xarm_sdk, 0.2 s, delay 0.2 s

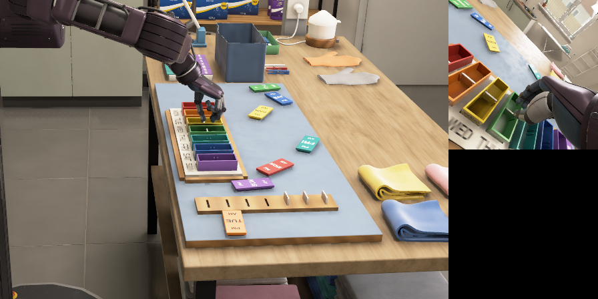R 468 -72 92, 0 0 -100, 100 1 0, 10, tips 12 28 105, 20 50 105, 5 50 105, -8 34 55, -18 33 50. Base. Camera 219 -1770 773, 16 90 -41, 99 -15 5
arm.set_servo_cartesian([468.5, -71.9, 92.3, -180.0, 0.2, 90.8])
arm.set_gripper_position(100)
arm.move_thumb(12.2, 28.0, 104.7)
arm.move_index(19.7, 50.2, 105.4)
arm.move_middle(4.9, 50.1, 105.1)
arm.move_ring(-8.1, 34.4, 54.9)
arm.move_little(-18.0, 33.0, 49.7)
base.move(0.0, 0.0, 0.0)

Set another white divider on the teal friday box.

arm.set_servo_cartesian([467.8, -70.9, 93.1, -180.0, 0.2, 90.8])
arm.move_thumb(12.3, 27.9, 104.8)
arm.move_index(19.6, 49.6, 105.3)
arm.move_middle(4.9, 49.6, 105.1)
arm.move_ring(-8.2, 33.3, 55.9)
arm.move_little(-17.3, 32.6, 49.8)
base.move(2.6, -4.0, -0.4)
